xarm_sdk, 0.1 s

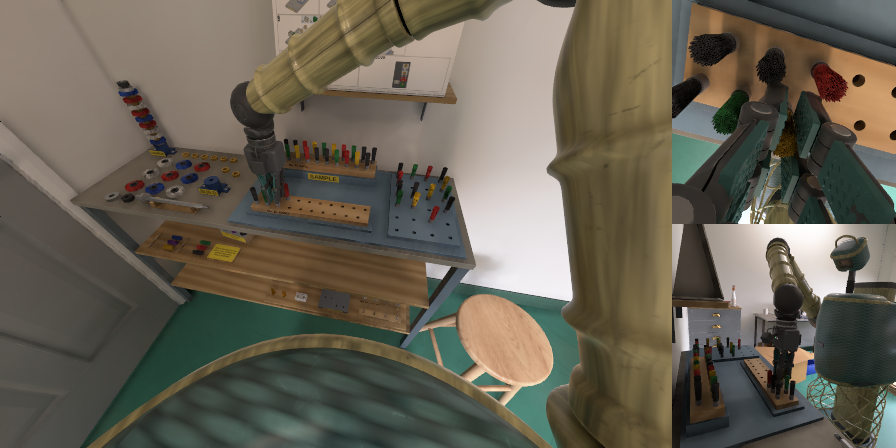R 562 310 83, 0 0 -100, 5 -100 0, 8. Base. Camera 127 20 486, 66 17 -73, 25 -97 0
arm.set_servo_cartesian([562.5, 309.8, 83.4, -179.9, -0.2, 2.7])
arm.set_gripper_position(64)
base.move(0.0, 0.0, 0.0)

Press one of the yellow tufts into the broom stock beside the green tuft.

arm.set_servo_cartesian([562.7, 309.8, 73.3, -179.9, -0.3, 2.7])
arm.set_gripper_position(0)
